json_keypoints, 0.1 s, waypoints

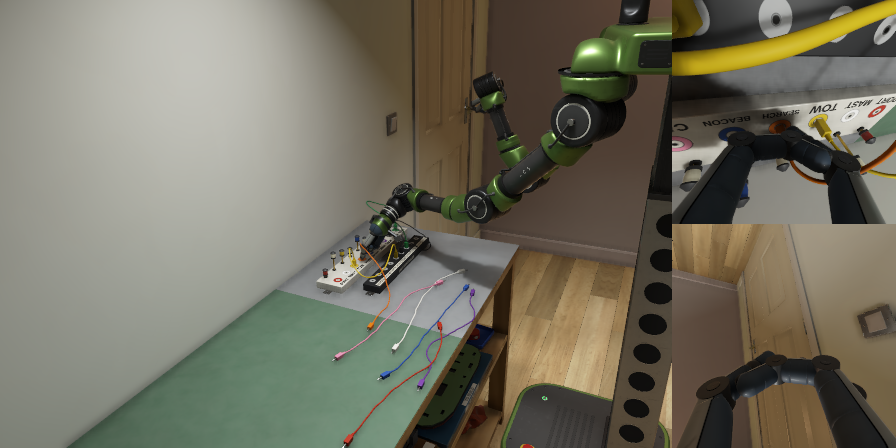R 537 -508 1213, 57 -63 -53, 78 62 9, 0, tips 0 -17 145, 12 -21 97, -12 20 147. L 728 119 846, 43 28 -86, -2 95 31, 0, tips 0 10 146, 12 21 97, -12 -10 143. Base. Camera -52 1500 1624, 50 -78 -39, -85 -52 -7
{"right": {"points": [469.5, -433.0, 1277.2, 529.6, -514.6, 1212.2, 545.2, -502.2, 1214.1], "thumb": [0.0, -17.5, 145.2], "index": [11.5, -21.3, 97.0], "middle": [-11.5, 19.7, 146.6]}, "left": {"points": [676.2, 84.7, 948.3, 727.7, 128.4, 848.6, 728.0, 109.3, 842.5], "thumb": [0.0, 9.8, 146.0], "index": [11.5, 21.2, 97.4], "middle": [-11.5, -9.6, 143.3]}, "base": [0.0, 0.0, 0.000]}

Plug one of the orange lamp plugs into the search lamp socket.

{"right": {"points": [470.8, -432.9, 1276.9, 531.0, -514.4, 1211.8, 546.5, -501.9, 1213.5], "thumb": [0.0, -17.4, 144.9], "index": [11.5, -21.2, 97.0], "middle": [-11.5, 19.4, 146.1]}, "left": {"points": [675.7, 86.7, 936.7, 726.4, 129.9, 836.4, 726.7, 110.8, 830.3], "thumb": [0.0, -1.8, 141.2], "index": [11.5, 21.4, 97.8], "middle": [-11.5, 7.1, 135.6]}, "base": [0.0, 0.1, 0.000]}
